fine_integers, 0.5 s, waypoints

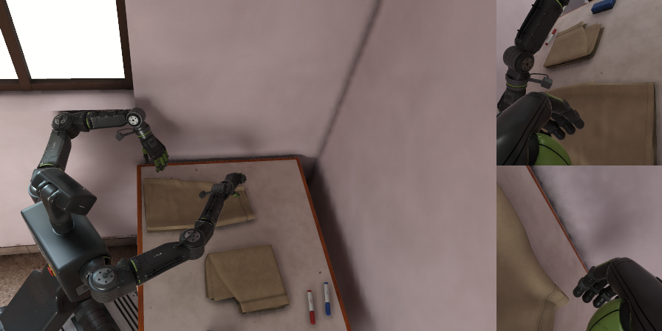R 759 -57 71, 50 -23 -83, 60 78 15, 46, tips 15 16 125, 21 77 125, 4 78 125, -13 78 122, -27 80 109. L 468 185 200, -1 -1 -100, -16 99 -1, 55, tips 15 -12 125, 21 -81 126, 4 -82 125, -12 -82 122, -28 -84 109. Base. Camera -119 -854 1673, 48 42 -77, 76 -64 13
75898,-5668,7066,8800,24019,-542,4606,1522,1620,12452,2081,7670,12547,407,7781,12545,-1287,7824,12181,-2723,7979,10942,46822,18473,20035,2573,-31252,96,5483,1515,-1177,12460,2074,-8124,12559,398,-8196,12534,-1236,-8172,12191,-2751,-8386,10930,0,0,0

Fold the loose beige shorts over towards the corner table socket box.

73909,-7771,7260,16395,23573,-542,4603,1537,1623,12454,2085,7663,12524,388,7805,12483,-1284,7842,12183,-2705,7960,10942,46821,18479,20031,2576,-31248,97,5462,1511,-1110,12473,2074,-8105,12558,414,-8132,12497,-1232,-8173,12187,-2733,-8425,10918,-2,-4,-3
